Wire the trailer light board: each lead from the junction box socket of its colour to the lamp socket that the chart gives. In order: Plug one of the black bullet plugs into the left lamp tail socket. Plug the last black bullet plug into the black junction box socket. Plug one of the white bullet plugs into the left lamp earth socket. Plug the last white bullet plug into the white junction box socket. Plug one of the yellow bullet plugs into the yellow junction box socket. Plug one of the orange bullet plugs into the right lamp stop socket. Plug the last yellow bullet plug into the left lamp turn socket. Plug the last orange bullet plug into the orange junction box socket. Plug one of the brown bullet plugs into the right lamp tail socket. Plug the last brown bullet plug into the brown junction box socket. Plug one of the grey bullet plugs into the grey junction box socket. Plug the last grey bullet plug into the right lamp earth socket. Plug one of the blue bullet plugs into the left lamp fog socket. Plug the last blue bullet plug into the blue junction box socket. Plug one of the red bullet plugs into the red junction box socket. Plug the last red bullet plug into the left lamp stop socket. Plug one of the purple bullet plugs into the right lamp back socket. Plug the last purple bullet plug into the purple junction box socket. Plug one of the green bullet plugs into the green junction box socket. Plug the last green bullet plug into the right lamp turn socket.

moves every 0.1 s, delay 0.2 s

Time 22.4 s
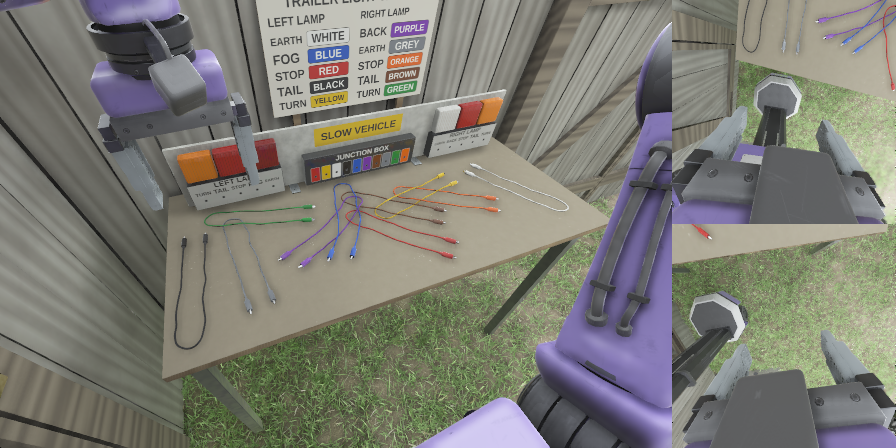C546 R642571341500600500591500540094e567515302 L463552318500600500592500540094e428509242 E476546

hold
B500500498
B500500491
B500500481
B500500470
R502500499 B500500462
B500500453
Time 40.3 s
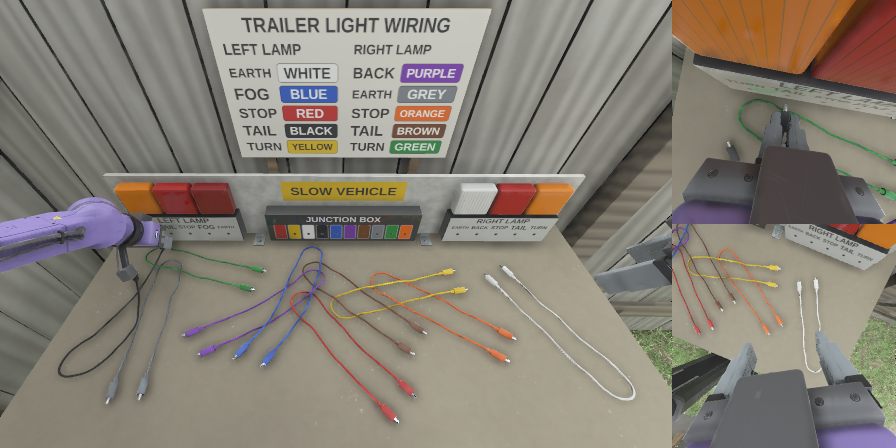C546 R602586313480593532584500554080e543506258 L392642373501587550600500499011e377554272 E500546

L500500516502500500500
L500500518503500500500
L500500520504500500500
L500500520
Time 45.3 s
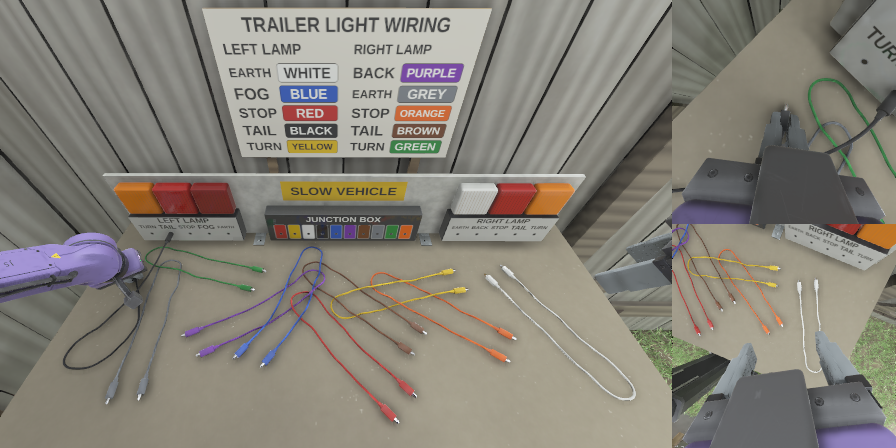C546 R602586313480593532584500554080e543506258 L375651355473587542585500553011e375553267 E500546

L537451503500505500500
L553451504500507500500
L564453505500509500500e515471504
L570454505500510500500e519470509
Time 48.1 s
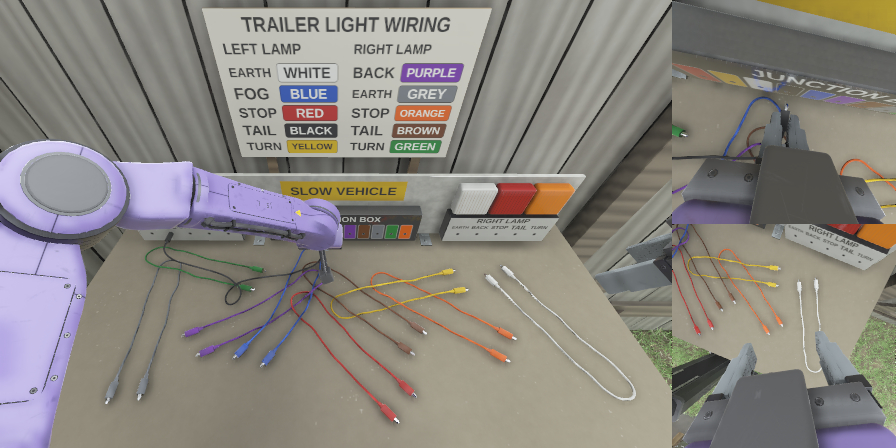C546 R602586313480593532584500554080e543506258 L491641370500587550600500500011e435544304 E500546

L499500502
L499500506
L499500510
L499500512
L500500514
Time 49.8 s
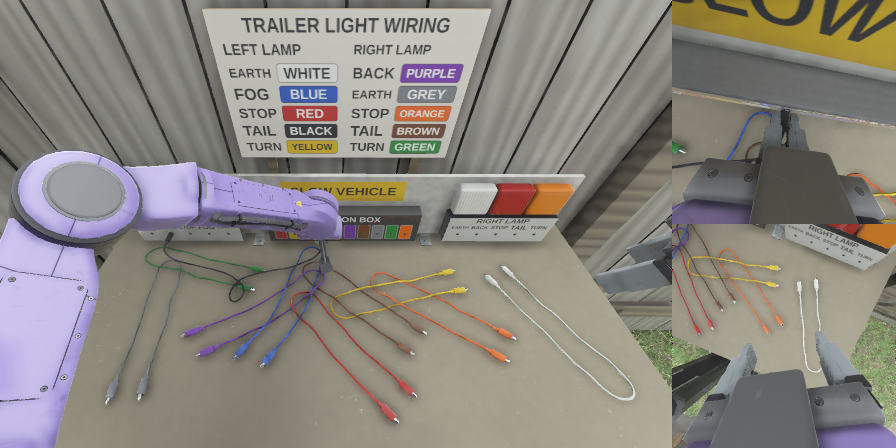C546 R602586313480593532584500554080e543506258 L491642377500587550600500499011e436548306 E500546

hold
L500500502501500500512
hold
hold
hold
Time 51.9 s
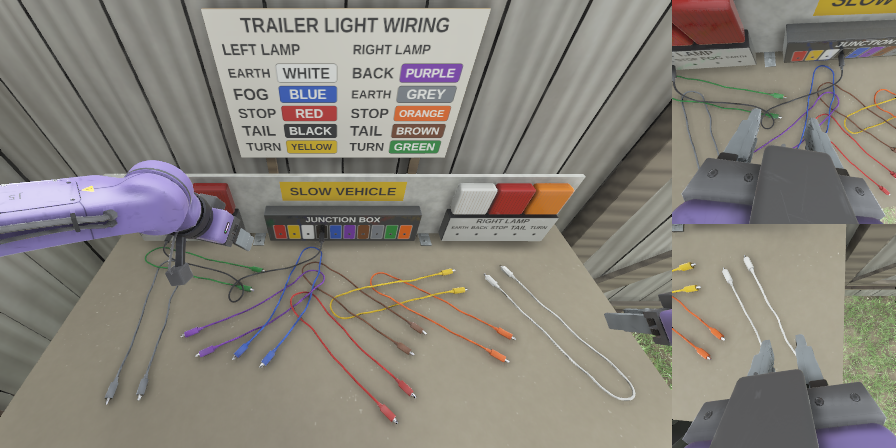C546 R631628314490587549598500518031e582516276 L446607345512589543596500472060e382538268 E500546

R500500501 L432464458496513502507
L431464458496512502500e487574460
L431464458497512503507e496554465
L436467460497511503500e500538472
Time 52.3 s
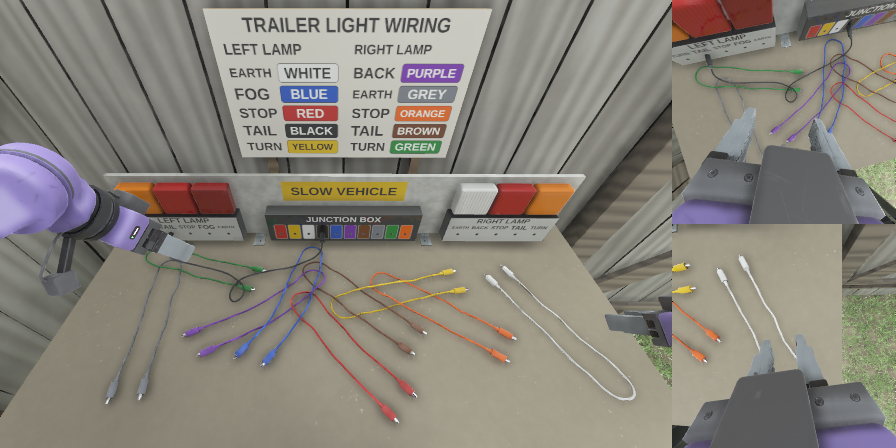C546 R633629314491587549599500517031e585517277 L426595331518591538591499459073e367565248 E500546

L442471464497510503500
L456478473497508502500
L469484482
L483491491498503501500
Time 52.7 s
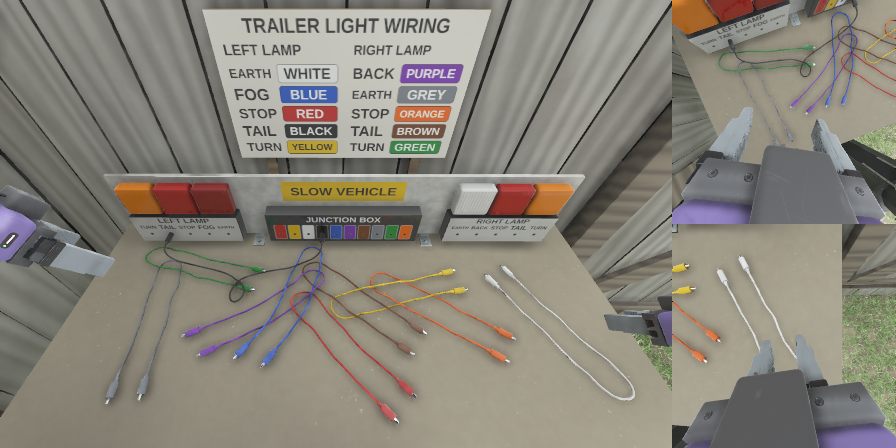C546 R632629315491587549599500517031e584517277 L406585319521592533585500448080e366581238 E500546

L492496496
hold
hold
L500500500500500500500
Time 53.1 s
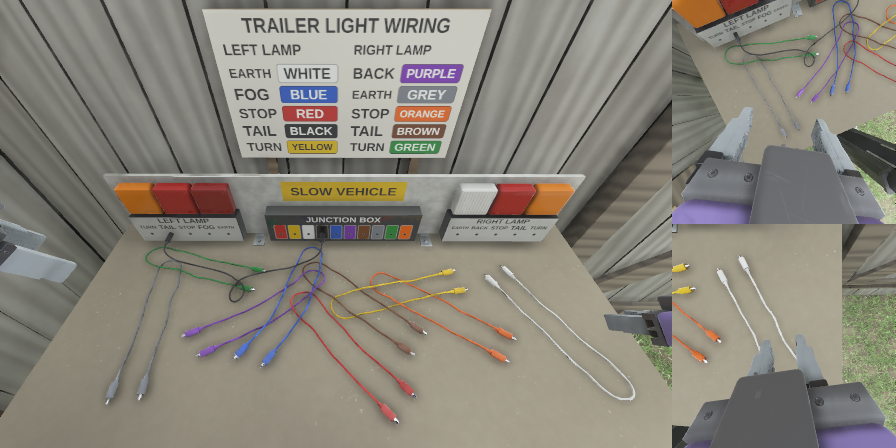C546 R632629315491587549599500517031e584517277 L400582316521593531583500445080e366583236 E500546

hold
B500500505
B500500517
L499500499 B500500536
R499500501 B500500553
R498499501 B500500564
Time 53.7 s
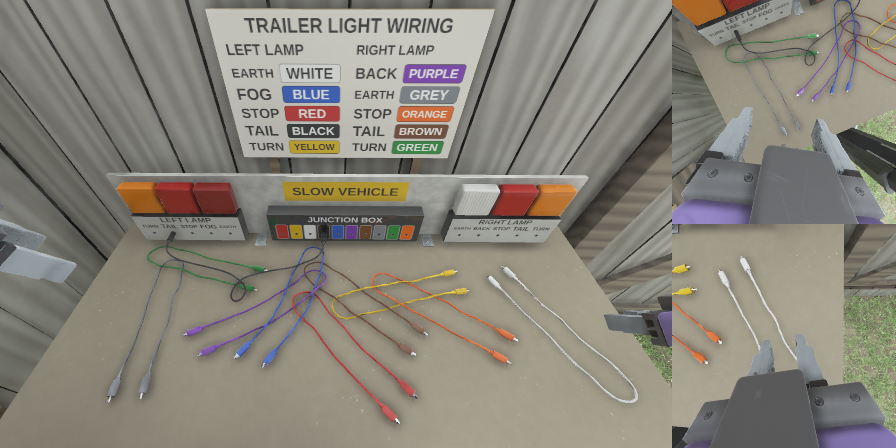C546 R632629315491587549599500517031e584517277 L400582316521593531583500445080e366582235 E500546

L498500499 B500500569
L499500499 B500500567
R500500500 B500500560
B500500546
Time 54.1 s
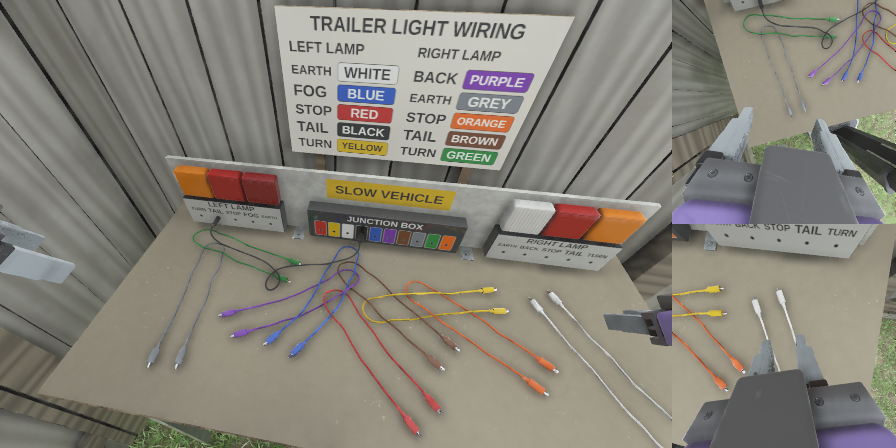C546 R632629315491587549599500517031e584517277 L400582315521593531583500445080e366583236 E500546

B500500528
R501501499 L501500501
R502501498 L502500501
hold
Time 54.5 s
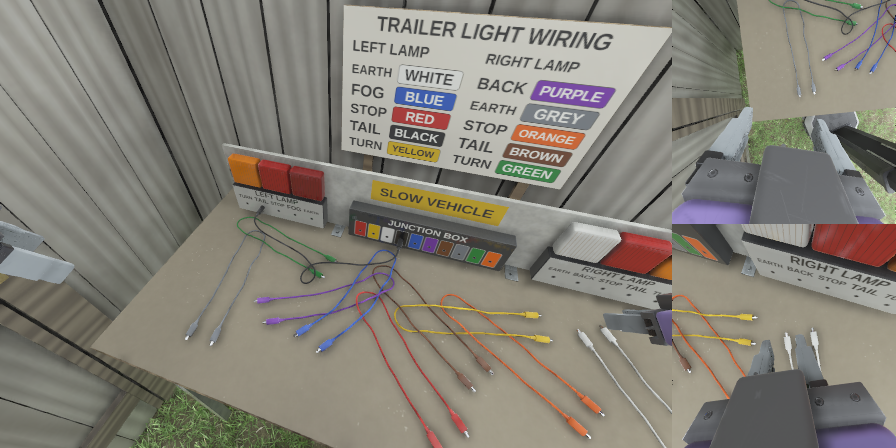C546 R632629315491587549599500517031e584517277 L400582315521593531583500445080e367583236 E500546

hold
L500500500
hold
hold
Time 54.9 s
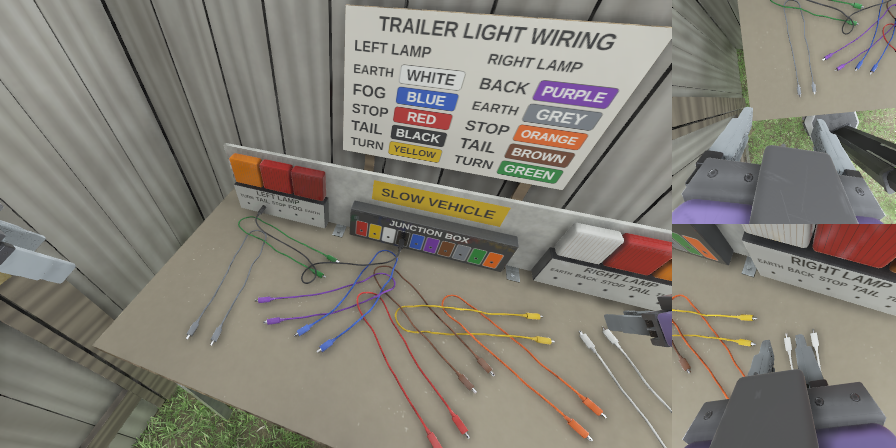C546 R632629314491587549599500517031e584517277 L400582315521593531583500445080e366583236 E500546

hold
R501506499
R501513498
R501523496
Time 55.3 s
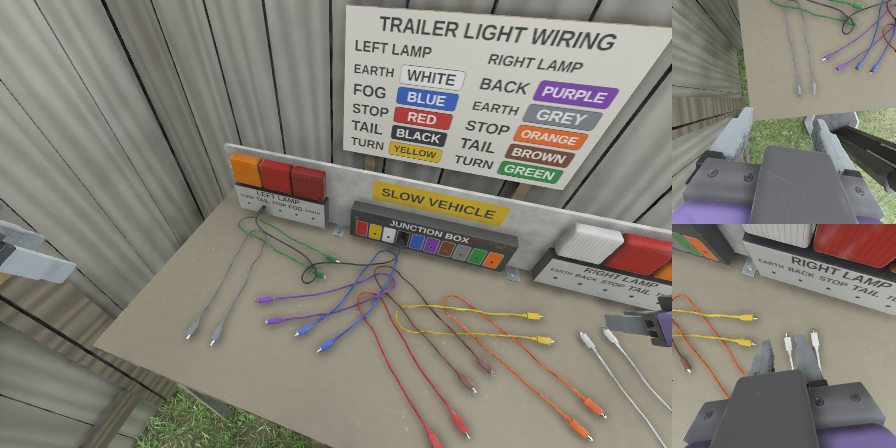C546 R632629314491587549599500517031e584517277 L400582315521593531583500445080e366583236 E500546

R501529496
R501527496
R501521497
R500512498
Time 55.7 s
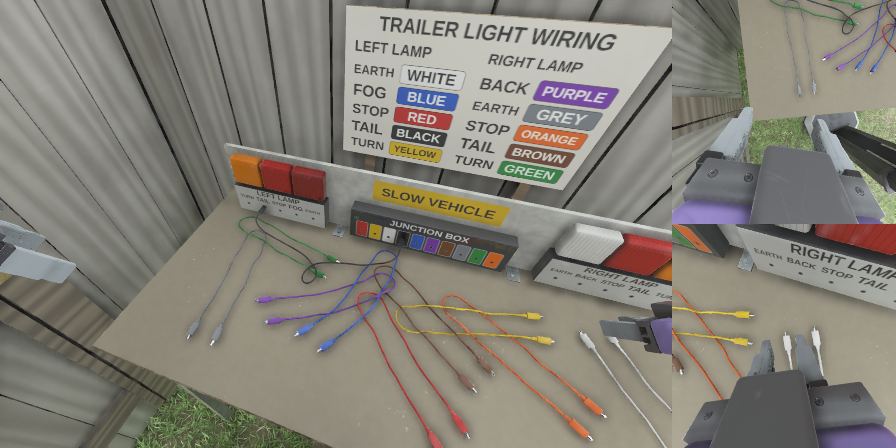C546 R633635314491587549599500517031e589520277 L400582315521593531583500445080e366583236 E500546

hold
hold
hold
hold
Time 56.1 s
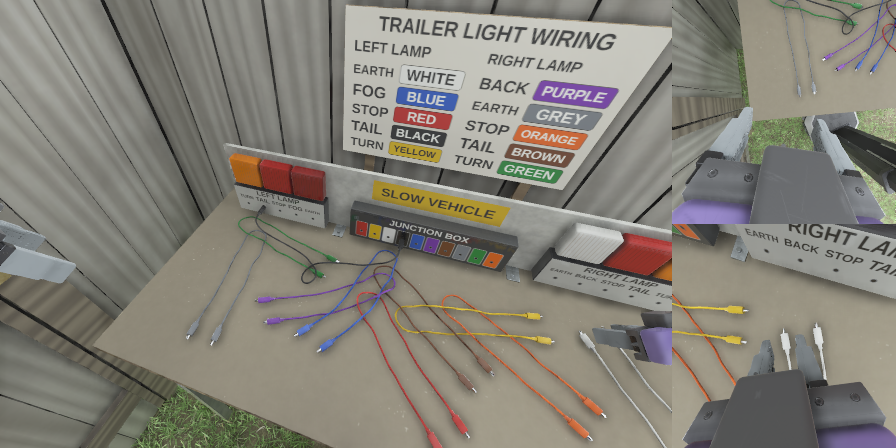C546 R633640313491587549599500517031e592522278 L400582315521593531583500445080e366583236 E500546

R500506500e501505504
R500513501e506509506
R499523501e512515508
R499530502
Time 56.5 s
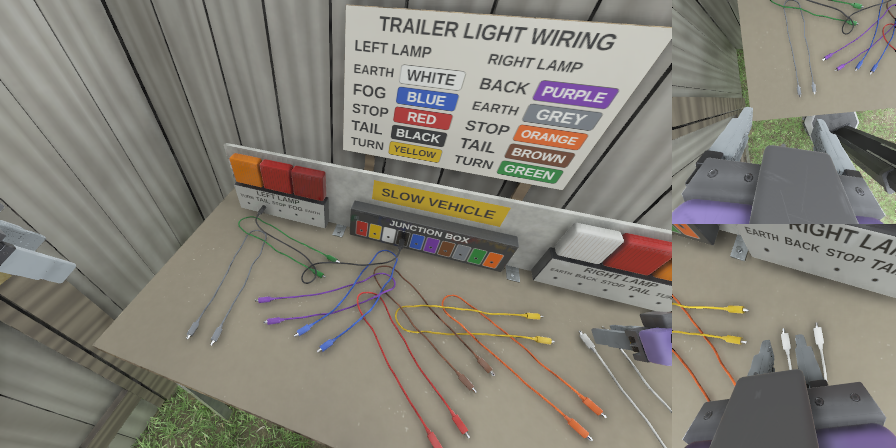C546 R633641313491587549599500517031e593523278 L400582315521593531583500445080e366583236 E500546

R499529501
R499523501
R500513501
R500506500500499500469
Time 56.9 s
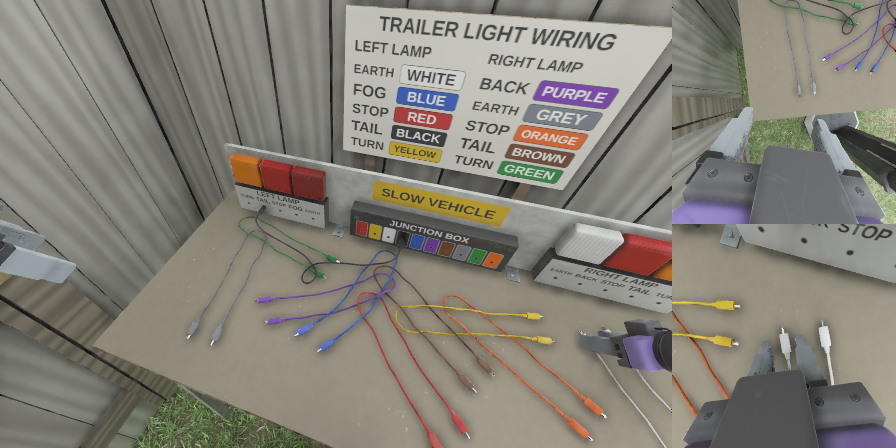C546 R632650313491587549599500517031e597528281 L400582315521593531583500445080e366583236 E500546

hold
hold
R500500500
R500499500
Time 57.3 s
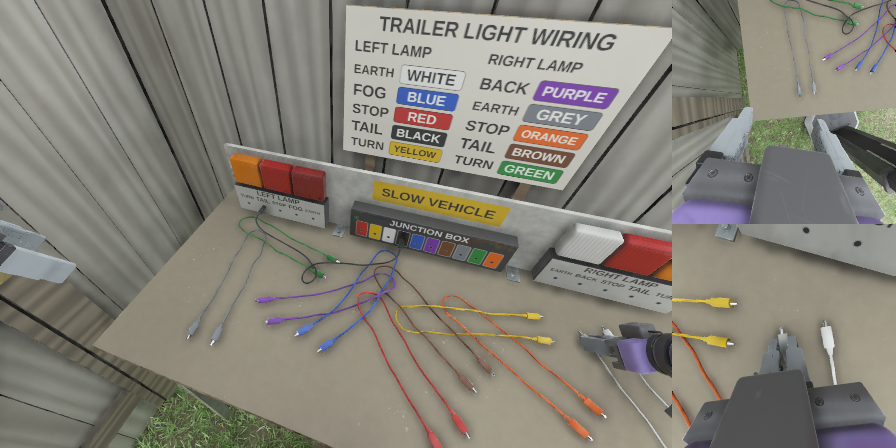C546 R632653314491587549598500518012e599530281 L400582315521593531583500445080e366583236 E500546

R500491500
R498481501
R490470505500501500500
R478464510500502501500
R459467519500504503500e458472497
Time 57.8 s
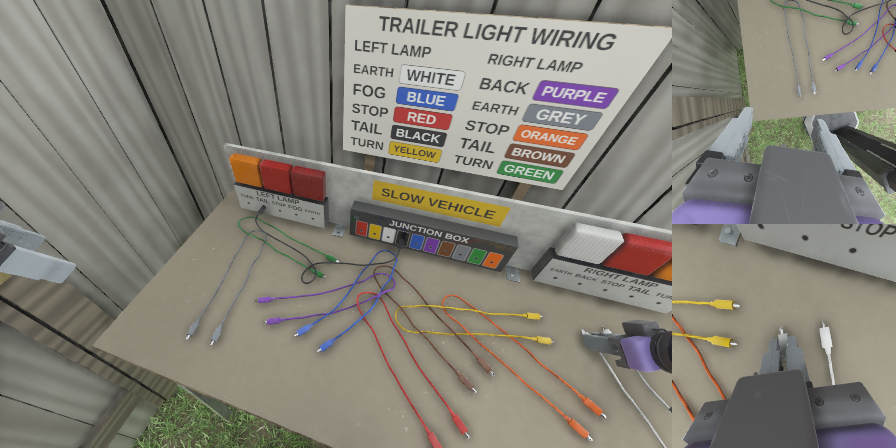C546 R632649314491587549598500518011e598529281 L400582315521593531583500445080e366583236 E500546

R443474526499505505500e454475498
R431482532499506506500e453479499
R426486534499507506500e455482496
R425487534499507506500e457485495
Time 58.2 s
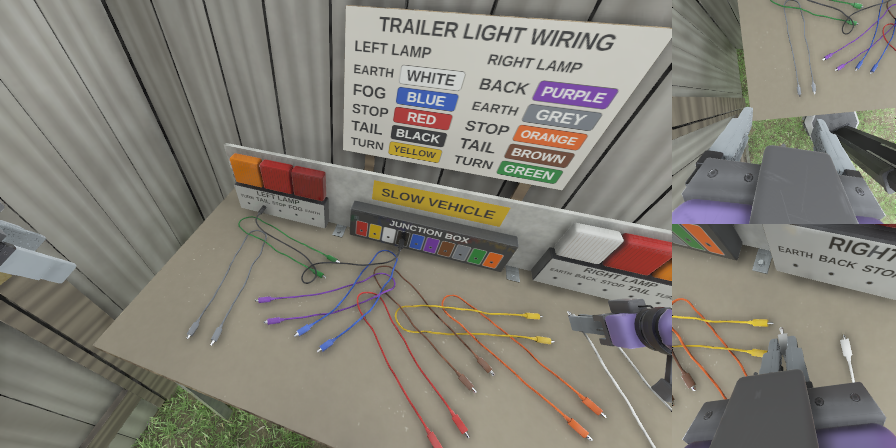C546 R619639320490586549599504513011e586520280 L400582315521593531583500445080e366583236 E500546

R424487534500507507500e458487493
R424487534500507507500
R424487534500507507500
R424486535500507506500
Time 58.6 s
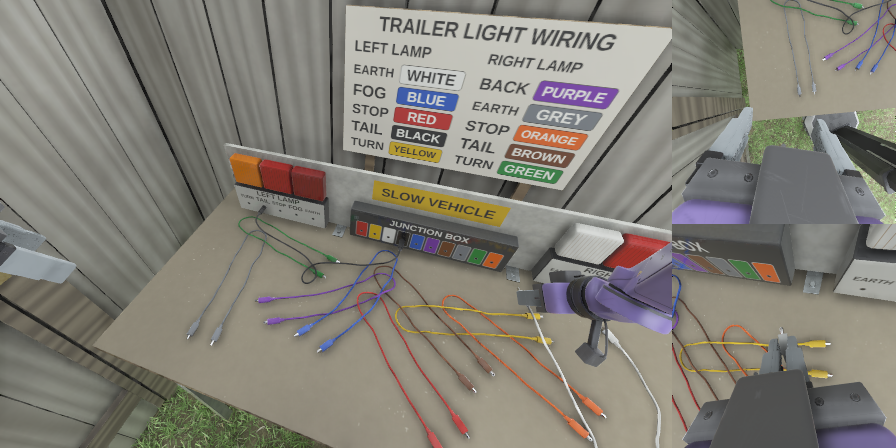C546 R595635331489586549599510505011e571514278 L400582315521593531583500445080e366583236 E500546

R424486535500507506500
R423485534501507506500
R423485533501507507500
R423485532501507507500
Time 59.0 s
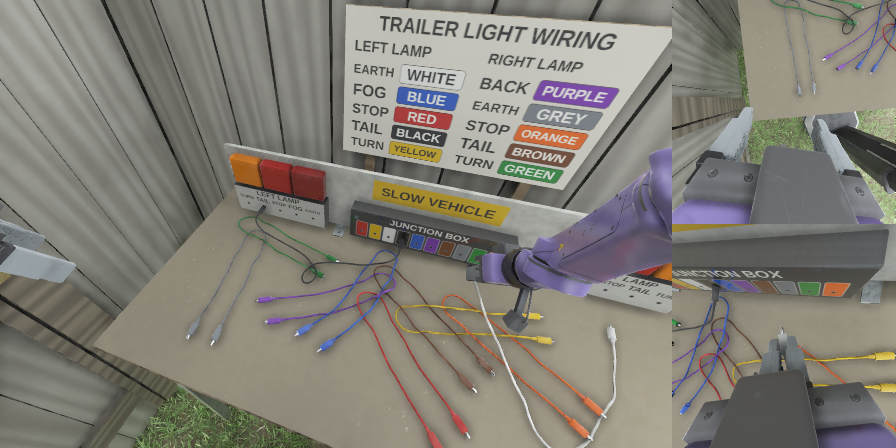C546 R570630343487586550599517496011e560512275 L400582315521593531583500445080e366583236 E500546

R423485531501506507500
R422488530501506507500e515506512
R422491529502506507500e527513522
R423496529502507507500e514519528
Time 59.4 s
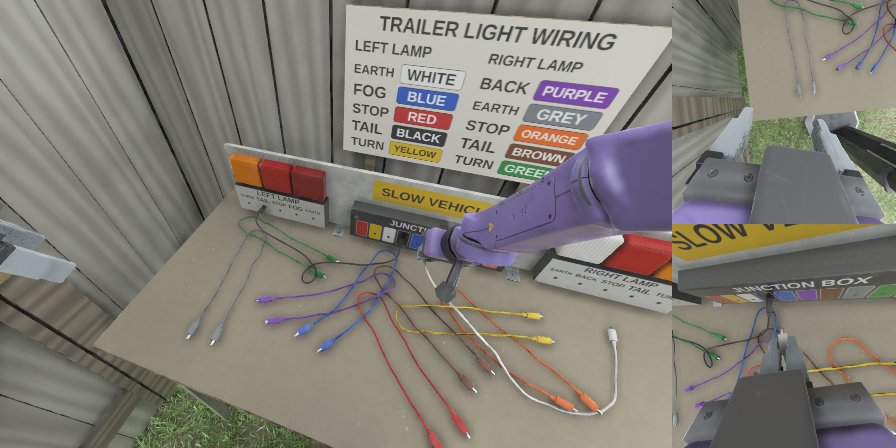C546 R545626353485584552597523489011e554512275 L400582315521593531583500445080e366583236 E500546

R424500530502507506500e491523528
R424506529501507506500e468527527
R422513528501507506500e457531526
R422519527501507506500
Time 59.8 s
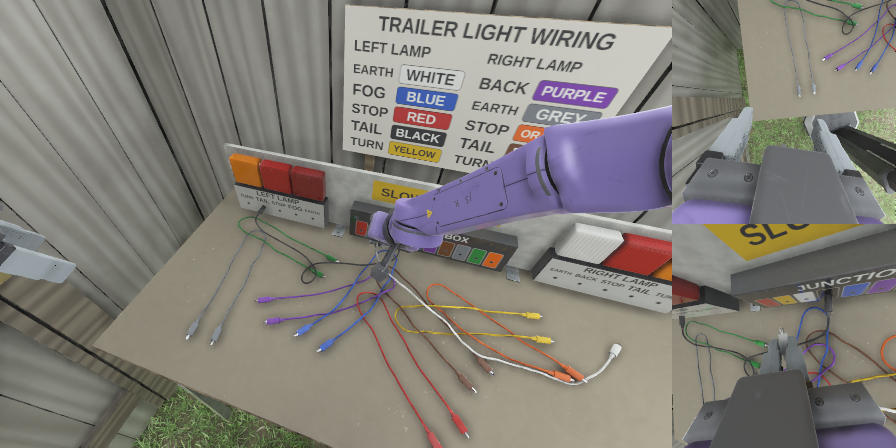C546 R520625362484582554594530482011e558517282 L400582315521593531583500445080e366583236 E500546

R423522527502507506500e461544528
R429524528502506506500e473551531
R439524528502505505500e484556532
R456524529502504504500e492555528
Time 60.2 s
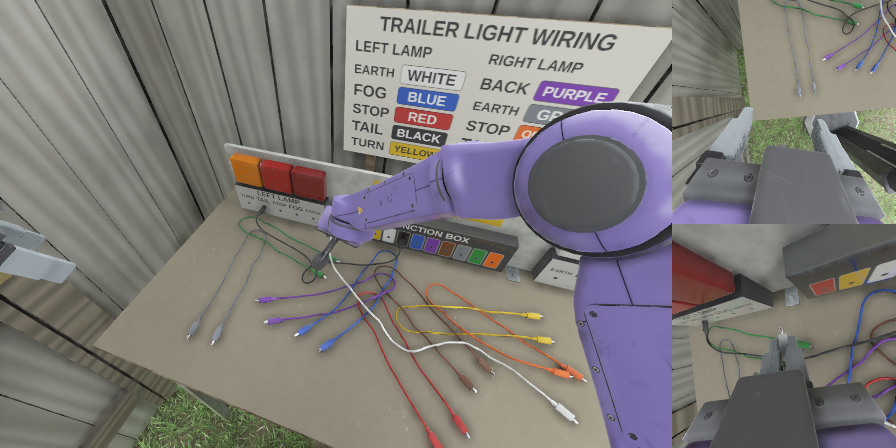C546 R495631371484581556590536474011e546528291 L400582315521593531583500445080e366583236 E500546

R474523529
R489520525501501502500
R499515519501500501500
R502509512
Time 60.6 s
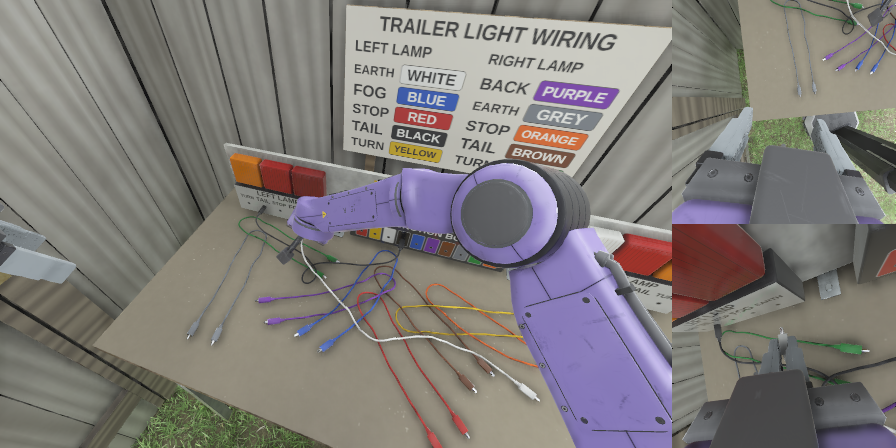C546 R481638380483580558587540470011e542546301 L400582315521593531583500445080e366583236 E500546

hold
hold
hold
hold
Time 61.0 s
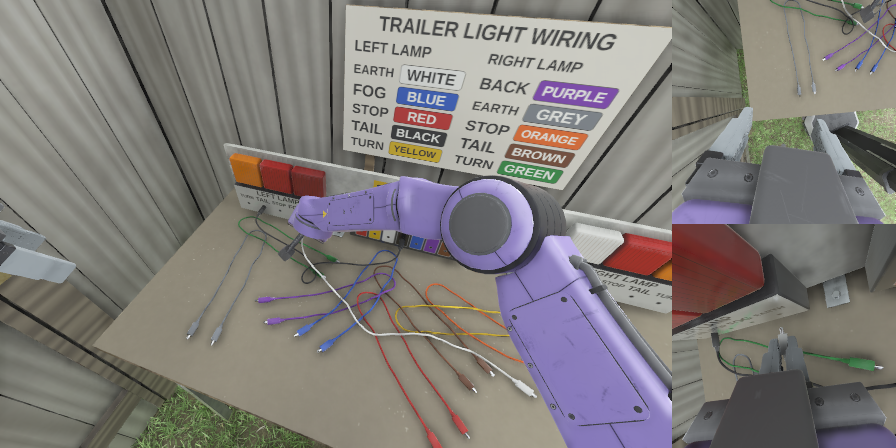C546 R481641384482579559586541471011e542552303 L400582315521593531583500445080e366583236 E500546

R502501504
R503502509499500500500
R505502513
R505502514
R505500515
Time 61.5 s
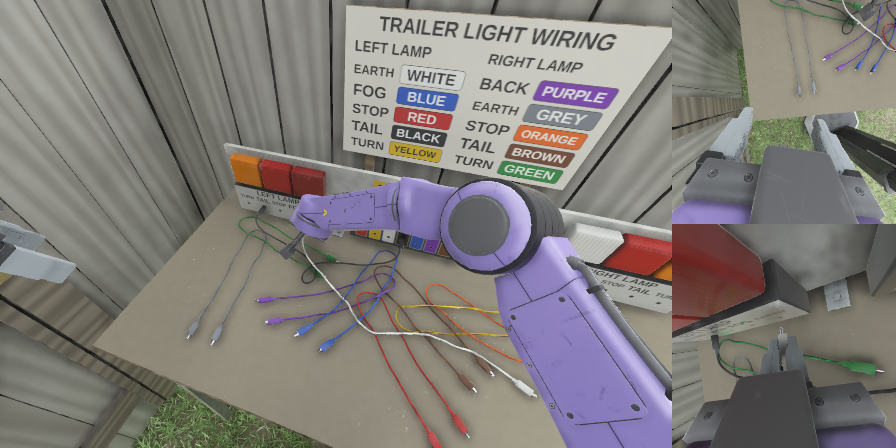C546 R482642386482579558586541471011e542553303 L400582315521593531583500445080e366583236 E500546

R505500515501500500500
R506500517503501499500
R508500520
R508500521504502499500
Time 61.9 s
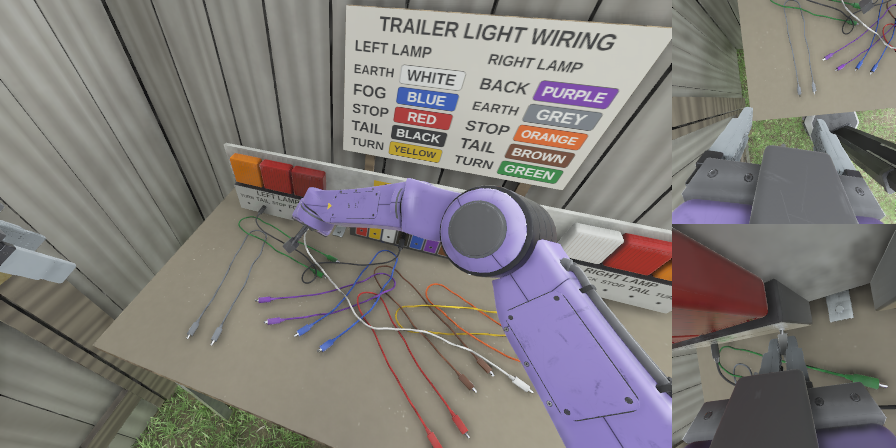C546 R483642390482580558587541471011e543557305 L400582315521593531583500445080e366583237 E500546

R507500519
R505499513502501500500
R504499507501500500500
R504499505
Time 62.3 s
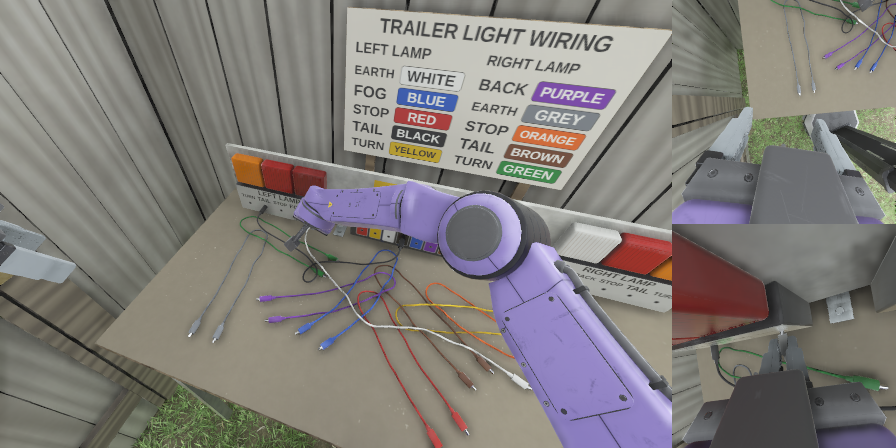C546 R483642392483580558587540470011e544560307 L400581316521592532583500445080e367583238 E500546

hold
R503499506
R503499506
hold
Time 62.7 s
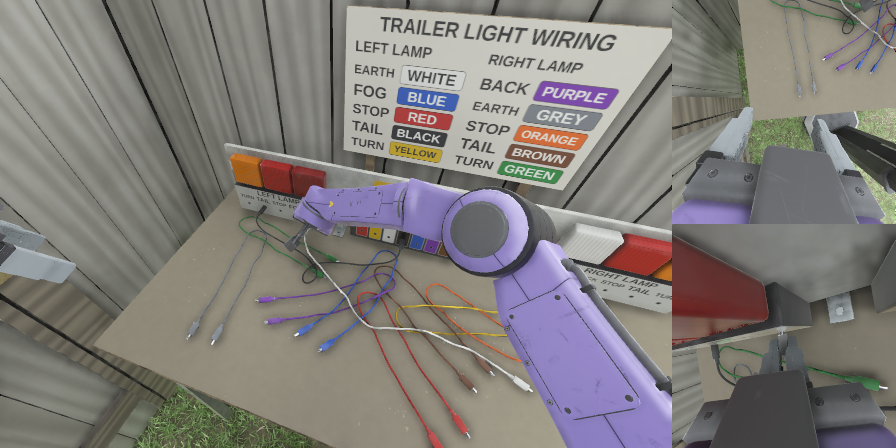C546 R483642390482580557587541471011e544558306 L400582315521593531583500445080e367583237 E500546

hold
Re503503501
Re510509504
Re518517507
R503500505e524524508
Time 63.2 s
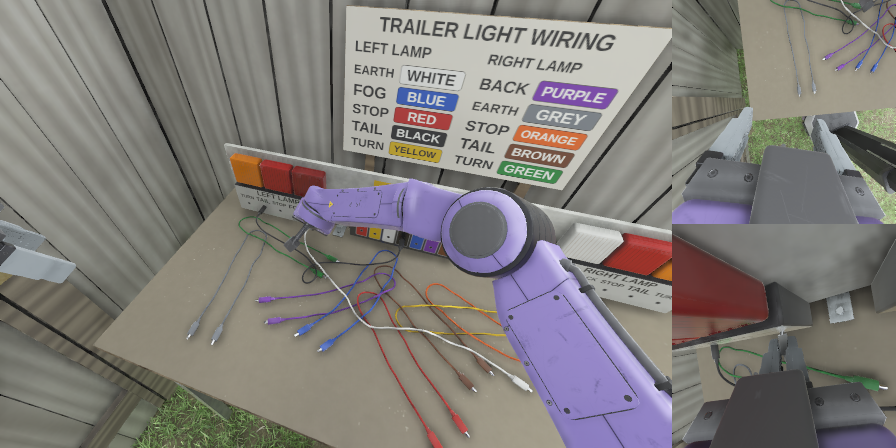C546 R483642391482580557587540471011e544559306 L400582315521593531583500445080e367583237 E500546

R502500505e523529508
Re522534507
Re520535505
Re518537503 Le500500499
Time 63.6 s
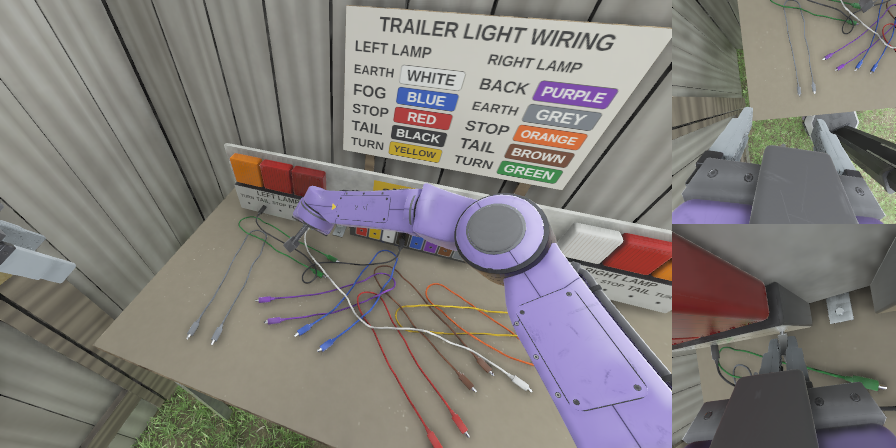C546 R483642391482580558587540471011e550564308 L400582315521593531583500445080e366583237 E500546

Re515538500
R501500505e511539498
Re506540497
Re503539495
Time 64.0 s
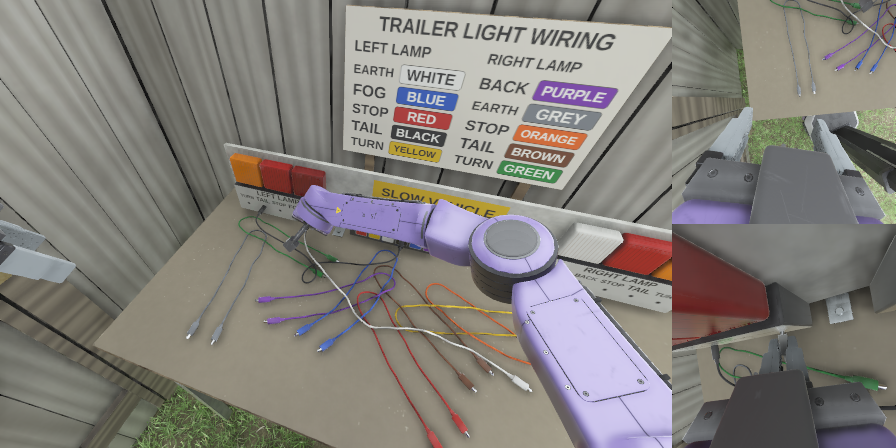C546 R483642391483580558587540471011e556575309 L400582315521593531583500445080e366583237 E500546

R501500504501500501500e502536494
R500501500e504525495
R498500494e506514497
R495497486
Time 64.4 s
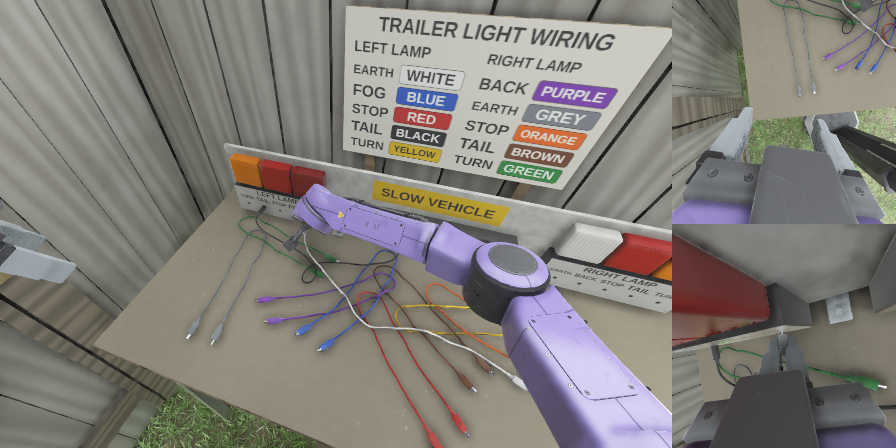C546 R483642391483580557587540470011e558588308 L400582315521593531583500445080e366583236 E500546

R490492474499500499500
R484483462498500496500
R479479455497500491500
R472486447495500483500
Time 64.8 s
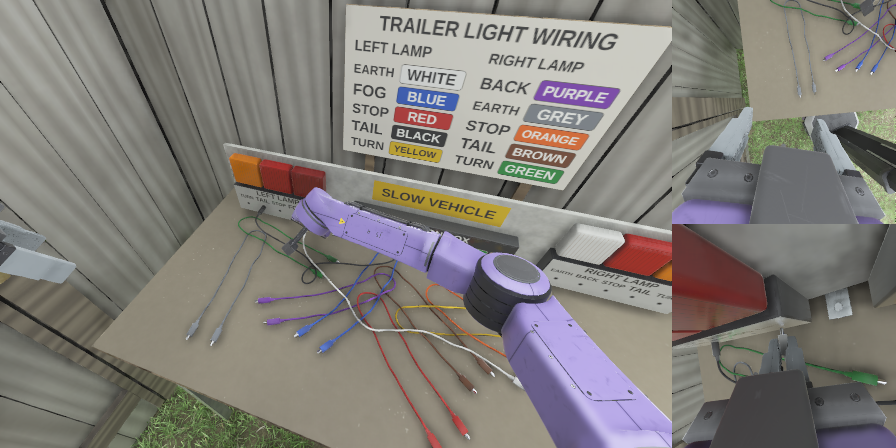C546 R482641387483579558586541470011e560590306 L400582315521593531583500445080e366582235 E500546

R467497442492500477500
R467506444492500474500e439479493
R471513451493500476500
R478519463495500482500
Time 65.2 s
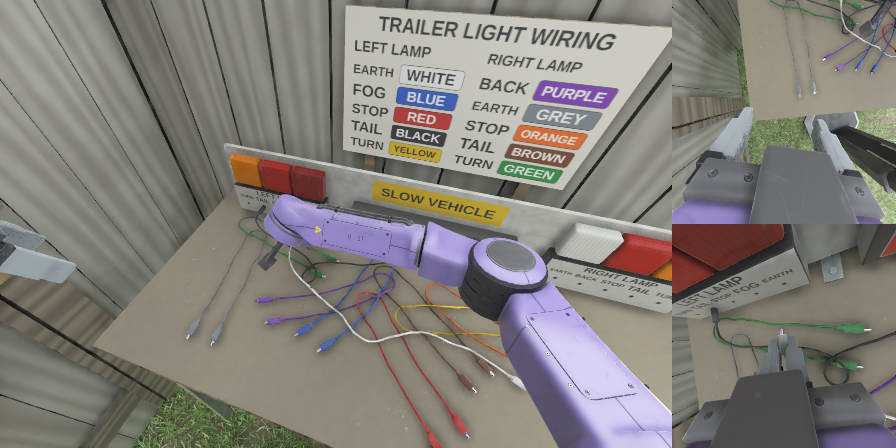C546 R474637371494584554591526469011e554583308 L400582315521593531583500445080e366583236 E500546

R486525475496500488500
R493530487
R497531494499500497500
R499526498
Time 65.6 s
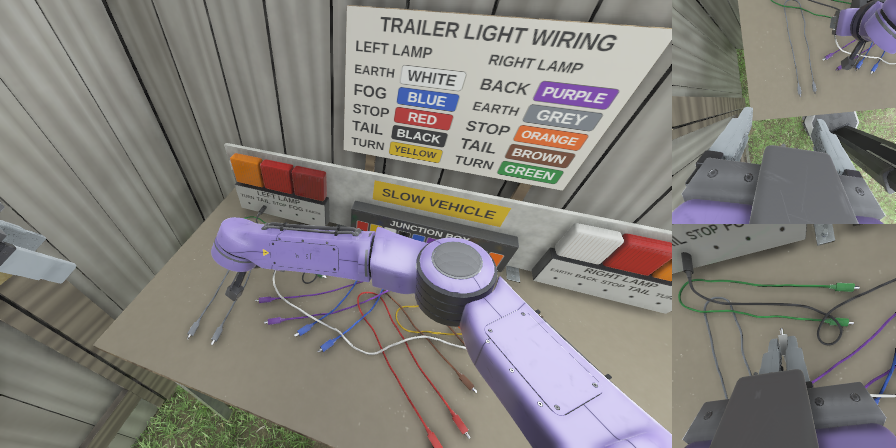C546 R466642358514586548595503468011e537581305 L400582315521593531583500445080e367583236 E500546

R500519499
hold
hold
hold
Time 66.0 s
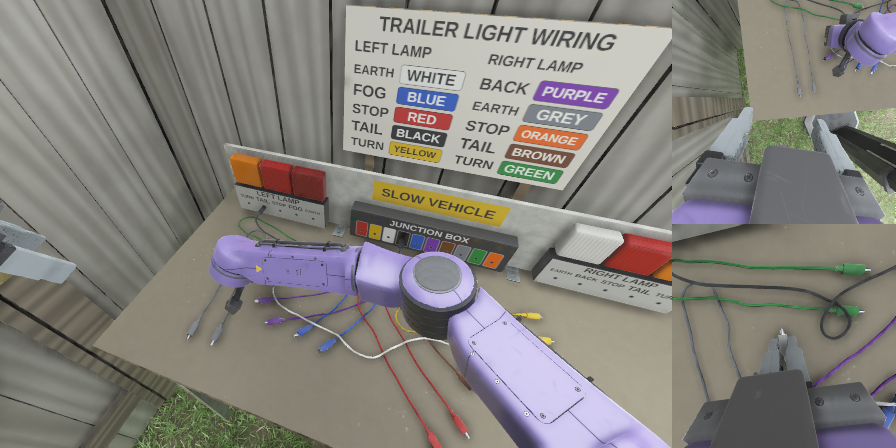C546 R465651356516586548595500468011e533585302 L400582315521593531583500445080e366583236 E500546

hold
R500501500500500500512
hold
hold
